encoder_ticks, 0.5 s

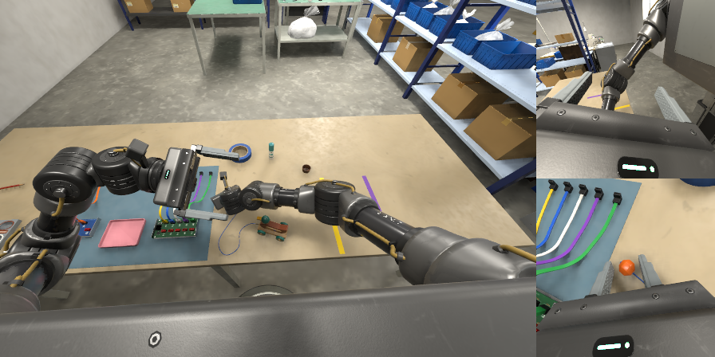R joints 51 -6 -91 66 -17 -49 -95, 555 163 15, 58 35 -73, 52 -85 0, 44. L joints 34 38 -20 138 -56 21 -124, 333 62 402, -18 -98 -7, -92 19 -35, 110. Torso joints 822. Base. Head -3 54. Camera 123 -4 707, 59 -3 -81, -6 -100 0
2623,1983,1007,2804,1856,1485,964,44,2429,2479,1817,3619,1416,2289,642,110,822,0,0,2048,2010,2661

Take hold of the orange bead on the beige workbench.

2623,1981,1005,2796,1860,1491,963,0,2430,2479,1817,3617,1416,2291,641,110,822,0,0,2048,2009,2661
